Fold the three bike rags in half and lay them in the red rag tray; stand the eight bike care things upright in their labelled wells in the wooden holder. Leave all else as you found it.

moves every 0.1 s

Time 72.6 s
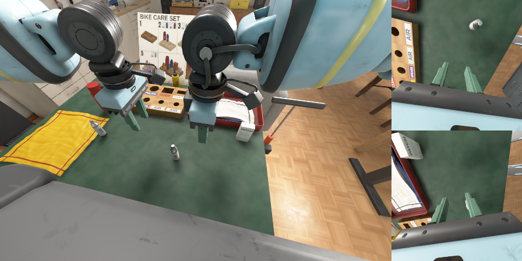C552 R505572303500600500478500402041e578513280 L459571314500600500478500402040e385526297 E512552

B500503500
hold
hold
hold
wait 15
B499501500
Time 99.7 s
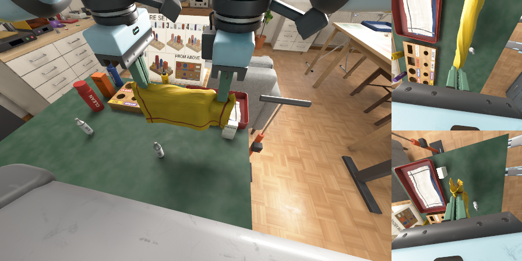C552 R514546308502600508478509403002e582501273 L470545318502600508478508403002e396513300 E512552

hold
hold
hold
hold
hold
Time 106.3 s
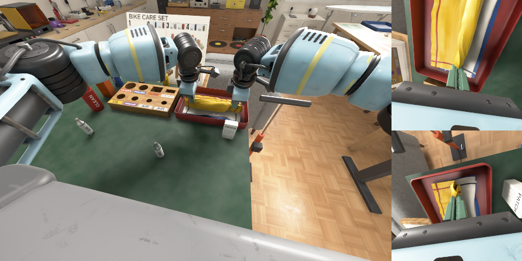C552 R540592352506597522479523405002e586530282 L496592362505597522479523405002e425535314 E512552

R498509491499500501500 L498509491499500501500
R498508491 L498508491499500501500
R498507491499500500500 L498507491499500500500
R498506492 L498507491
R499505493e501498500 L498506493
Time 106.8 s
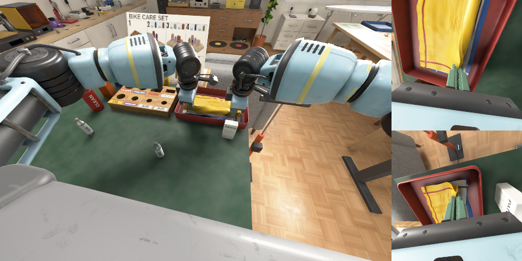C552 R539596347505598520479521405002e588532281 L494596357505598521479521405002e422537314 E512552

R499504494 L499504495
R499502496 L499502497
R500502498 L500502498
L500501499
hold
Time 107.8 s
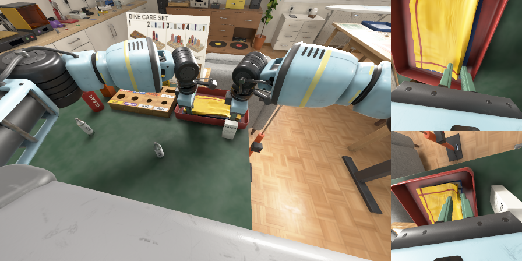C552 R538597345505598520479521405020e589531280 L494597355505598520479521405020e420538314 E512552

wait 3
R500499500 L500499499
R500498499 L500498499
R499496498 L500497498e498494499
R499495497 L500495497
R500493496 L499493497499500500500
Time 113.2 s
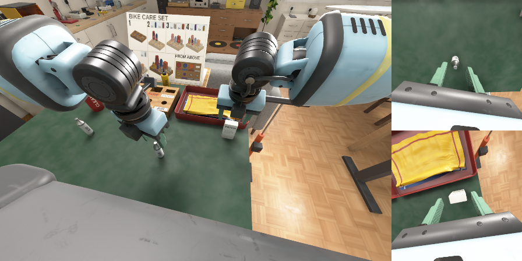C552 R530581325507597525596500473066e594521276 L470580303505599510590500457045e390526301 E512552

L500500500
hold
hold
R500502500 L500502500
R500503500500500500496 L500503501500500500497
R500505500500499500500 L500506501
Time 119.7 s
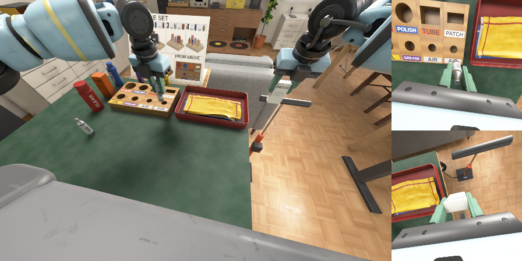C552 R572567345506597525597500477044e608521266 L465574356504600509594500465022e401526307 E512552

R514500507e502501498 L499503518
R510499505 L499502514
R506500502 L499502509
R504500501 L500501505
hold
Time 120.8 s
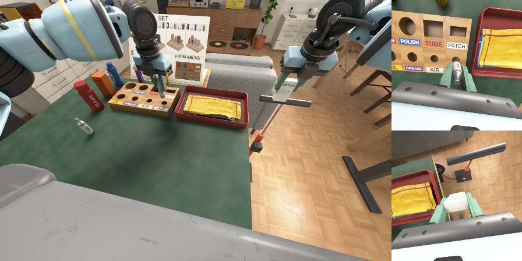C552 R577567348506597525597499477044e609521266 L465577363504599510594500465022e404528308 E512552

L500511501
L500511501
L500510500
L500508500
L500505500
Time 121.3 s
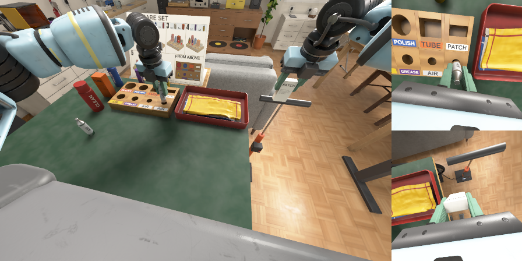C552 R577567348506597525597499477044e609521266 L465583364504599510594500465022e404531309 E512552

L500503500
hold
hold
L500500500
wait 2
L500500500
L500501500
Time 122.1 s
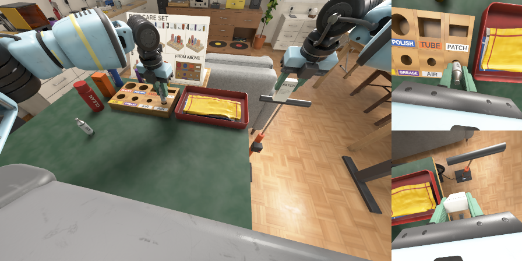C552 R577567348506597525597499477044e609521266 L465584364504599510594500465022e404531309 E512552

L500503500
L499505500
L499507500
L500507500
L500507500
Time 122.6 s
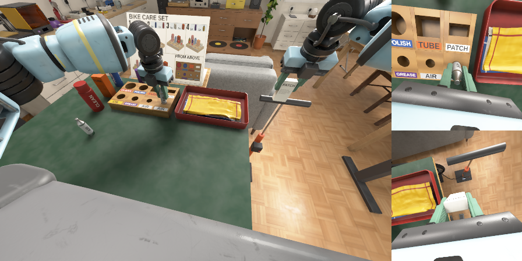C552 R577567348506597525597499477044e609521266 L465587364504599510594500465022e404533309 E512552

L500507500
L500508500
L500508500
L500507499e500499500
L500507499
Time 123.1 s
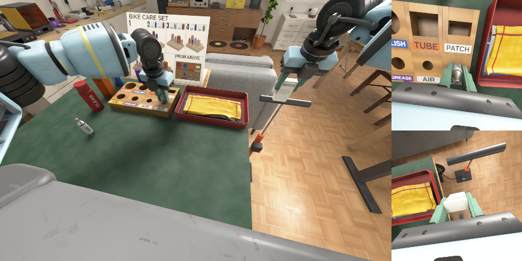C552 R577567348506597525597499477044e609521266 L465591364504599510594500465022e404534309 E512552

L500504500
L500503500
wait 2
L500501500500500500515
hold
L500500500
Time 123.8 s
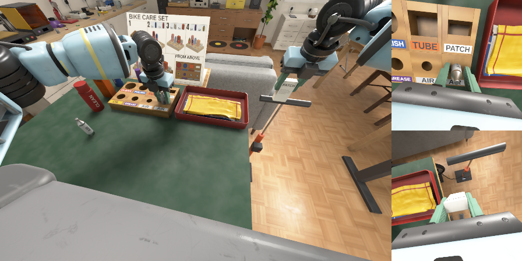C552 R577567348506597525597499477044e609521266 L465593364504599510594500465034e404535309 E512552

hold
hold
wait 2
L500498500
L500496500
L500492500
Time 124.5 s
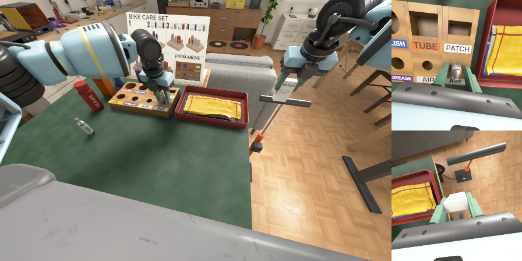C552 R577567348506597525597499477044e609521266 L465591364504599510594500465037e404534309 E512552

L500489500
L500485500
L500482500
L500480499
L499479498500500500503
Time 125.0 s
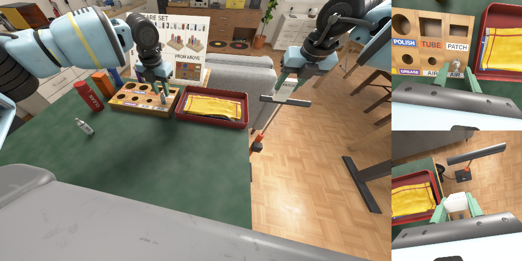C552 R577567348506597525597499477044e609521266 L465583364504599510594500465037e404531309 E512552

L498479493
L496479488500500500504
L493480482e487489492
L492481477501500500505e482488489
L490485472502500499500
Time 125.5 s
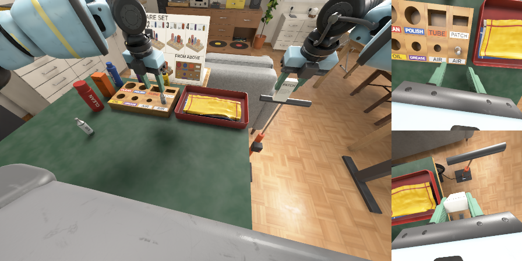C552 R577567348506597525597500477044e609521266 L462571354504599512594500465049e398526305 E512552

L488488469503500499504
L486494466503500499500
L487494464504500498504
L487496464504500498500
L487497466504500498503e474500478
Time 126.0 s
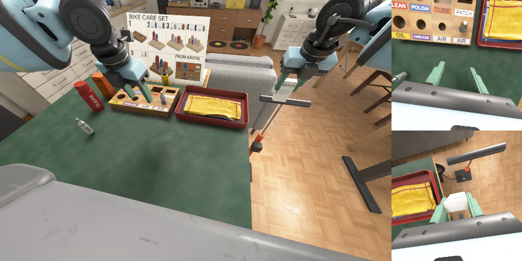C552 R577567348506597525597500477044e609521266 L454567335507598520594500466060e382526295 E512552

L488498471504500498500
L491498476503500499500
L494499484
L497500491501500499500
hold
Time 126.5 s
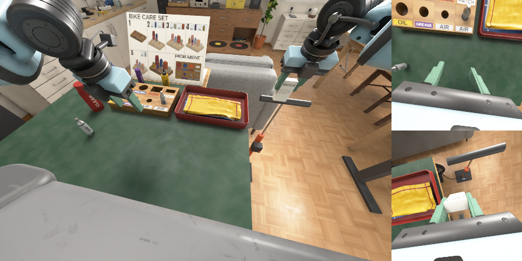C552 R577567348506597525597500477044e609521266 L450566325509596525594500466060e374526287 E512552

L499500499
hold
L500500500
hold
B498504500
B494510500
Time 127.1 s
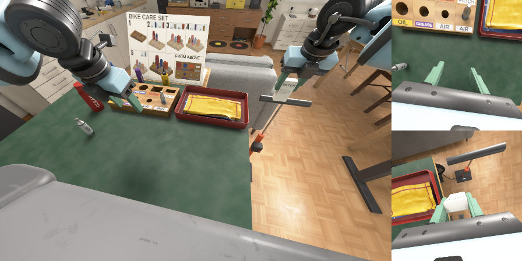C552 R577567347506597525597500477044e608521266 L450566325509596525594500466060e373526287 E512552

B490517500
B487522501
B485527501
B483531501
B481533501
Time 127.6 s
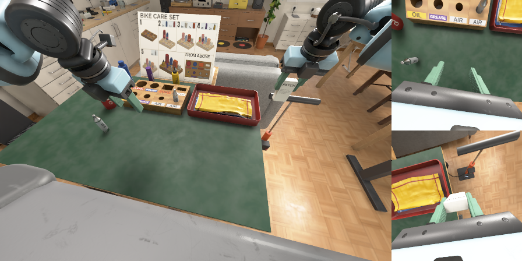C552 R577567348506597525597500477044e607521266 L450566325509597525594500466060e371526286 E512552

B481533501
B482532501
B483529501
B485525501
B488520501
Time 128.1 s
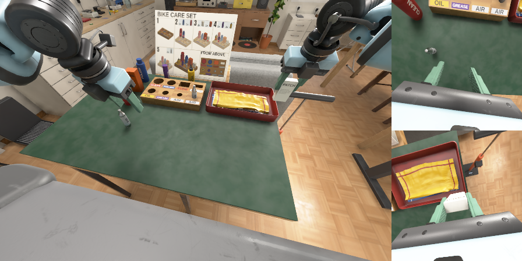C552 R577567347507597525597499477044e608521266 L450566325509596525594500466060e372526286 E512552

B492515500
B496508500
B499503500
B500505500
B500510500
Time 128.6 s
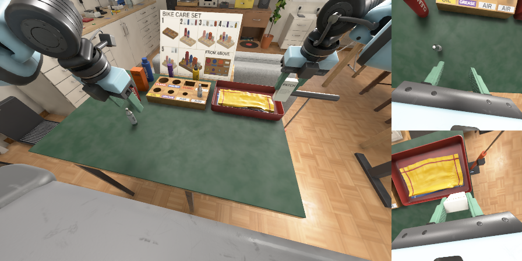C552 R577567347506597525597499477044e608521266 L450566325509596525594500466060e373526287 E512552

B501516500
B501522500
B501527500
B501530500
B501533499
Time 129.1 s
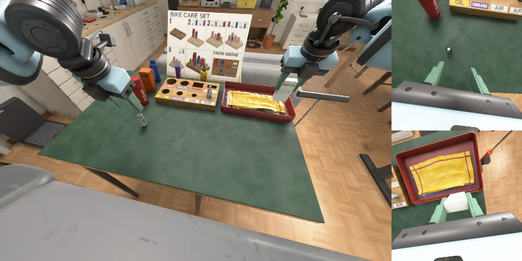C552 R577567348506597525597500477044e609521266 L450566325509596525594500466060e373526287 E512552

B501534499
B502535500
B502534500
B501533499
B501531499
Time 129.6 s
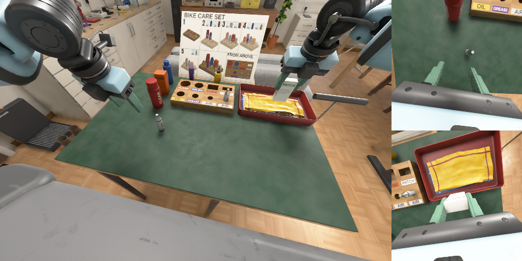C552 R577567347506597525597499477044e609521266 L450566325509596525594500466060e373526287 E512552

B501528500
B501524500
B501519500
B501513500
B501508500
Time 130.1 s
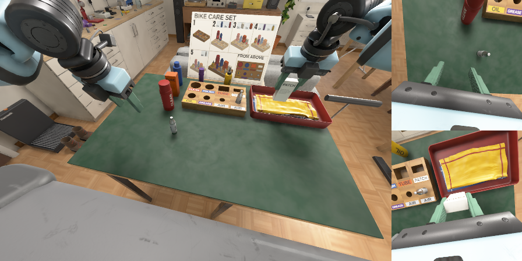C552 R578567347507597525597499477044e609521266 L450566325509596525594500466060e374526287 E512552

hold
B503505500
B509511500
B515518500
R497501503500499500500 B520524500
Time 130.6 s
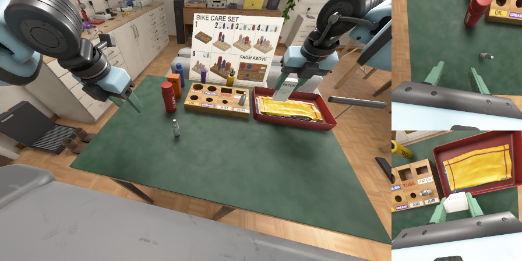C552 R577567348506597525597500477044e608521268 L450566325509596525594500466060e372526289 E512552

B523529500
B525532501
B526533501
B527533500
B526531500
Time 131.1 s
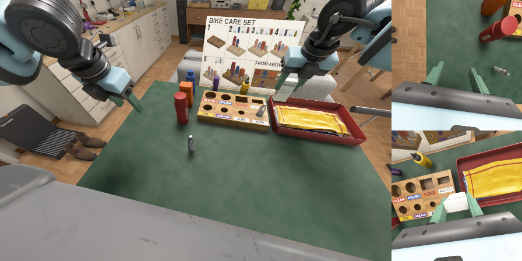C552 R577567348506597525598500478044e608521268 L450566325509596525594500466060e372526289 E512552

B523528500
B519524500
B515518500
B510512500
B505506500
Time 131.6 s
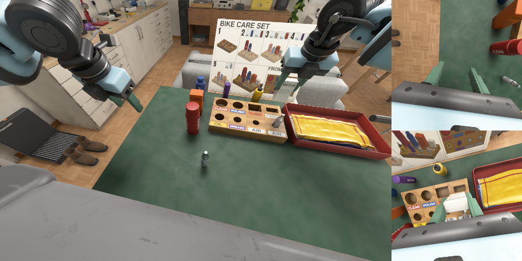C552 R578567347506597525597500478044e610521265 L450567325509597524594500466060e374526287 E512552

hold
hold
hold
hold
hold
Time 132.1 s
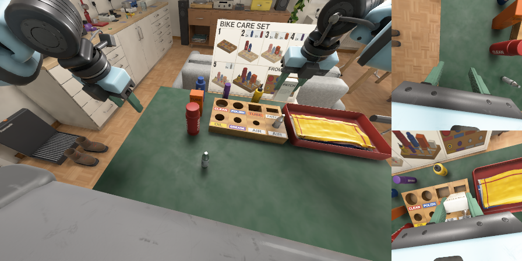C552 R577567348506597525597500478044e609521266 L450566325509596525594500466060e373526287 E512552

R501502501
R502504501
R502508502
R503511504
R504514505
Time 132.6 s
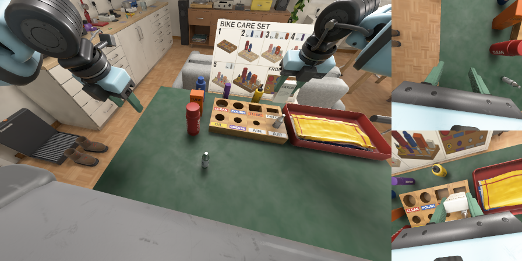C552 R578570348506597525597500478044e609523266 L450566325509596525594500466060e373526287 E512552

R505515505
R504516504
R503514503
R501512502
R500512500
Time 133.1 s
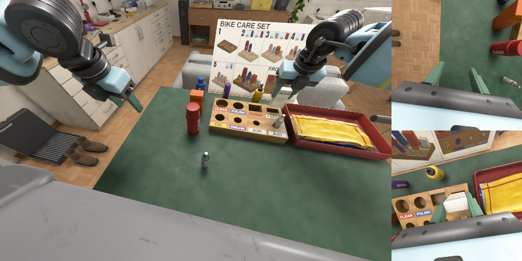C552 R580578351506597525597500478044e609527267 L450566325509596525594500466060e373526287 E512552

R500510500
R501508500
R500506500
R500504500
hold
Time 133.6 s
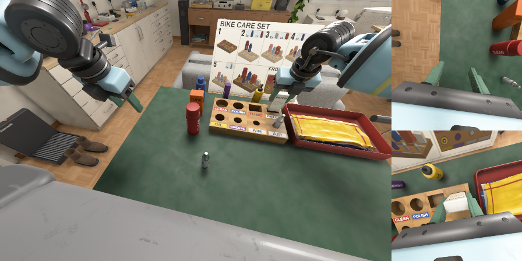C552 R580582351506597525597500478044e610529267 L450566325509596525594500466060e373526287 E512552

hold
hold
R500501500
hold
R500503499
R501505499
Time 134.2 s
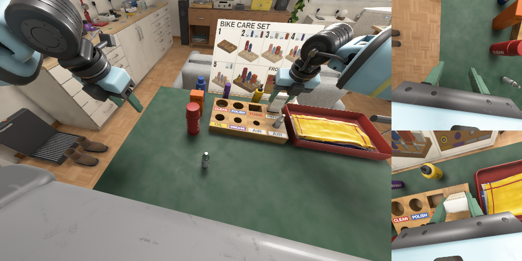C552 R580583351506597525597500478044e610529267 L450566325509596525594500466060e373526287 E512552

R501507499
R500507500
R499507500
R499507500
R500507500
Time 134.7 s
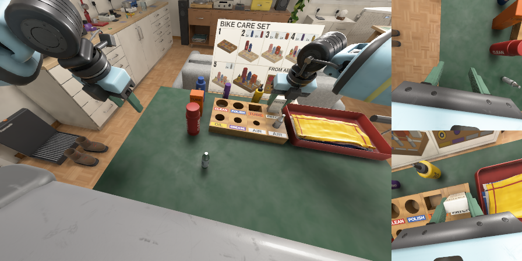C552 R581587350506597525597500478044e610531267 L450566325509596525594500466060e373526287 E512552

R500507500
R500507500
R500507500
R500505500
R500503500
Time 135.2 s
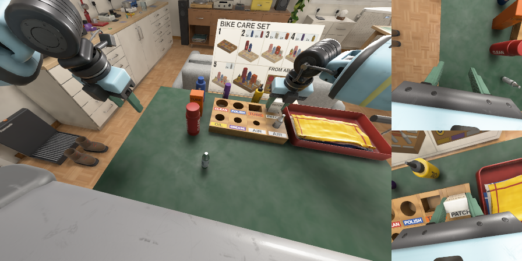C552 R581591350506597525597500478044e610533268 L450566325509596525594500466060e373526287 E512552

hold
hold
R500501500500500500514
hold
R500500500
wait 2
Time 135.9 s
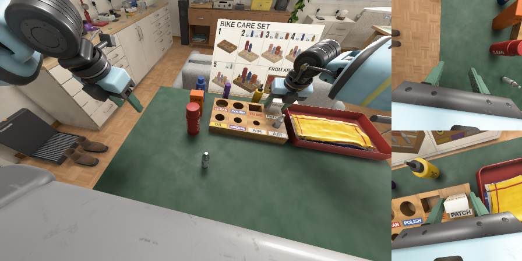C552 R581591350506597525597500478058e610533268 L450566325509596525594500466060e373526287 E512552

hold
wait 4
R500498500
R500496500
R500492500
R500488500
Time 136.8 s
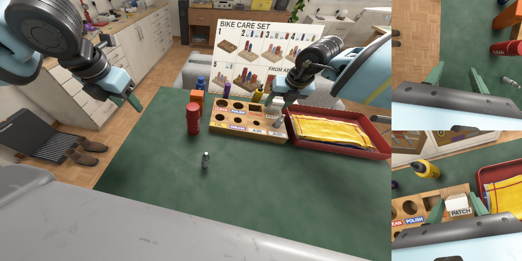C552 R581588350506597525597500478058e610532267 L450566325509596525594500466060e373526287 E512552

R500484500
R500482501
R498483503
R495484507501499500500
R492486512503498500500
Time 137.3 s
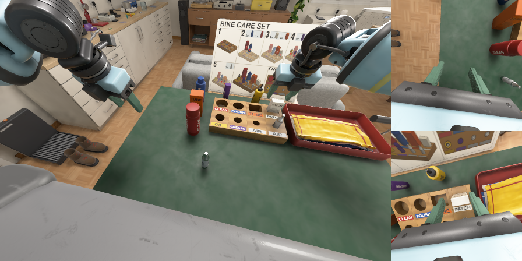C552 R579579353506596527598500479058e609528268 L450566325509596525594500466060e373526287 E512552

R490490516504498499500
R488495519504498499500
R487499522504497499497
R489503522504497499500
R492505521503498500500
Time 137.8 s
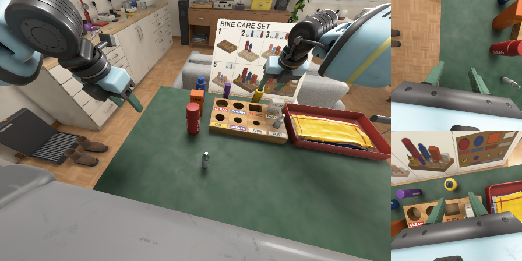C552 R573578364506594534599500483055e601529274 L450566325509596525594500466060e373526287 E512552

R494507519503499500500
R496508517
R497508514502499500500
R498506512
R498504508
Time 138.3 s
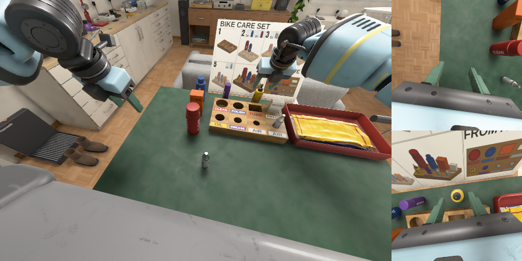C552 R571582372505593537599500485055e593532279 L450566325509596525594500466060e373526287 E512552

R499503505
hold
hold
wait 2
R500501501
R500503501
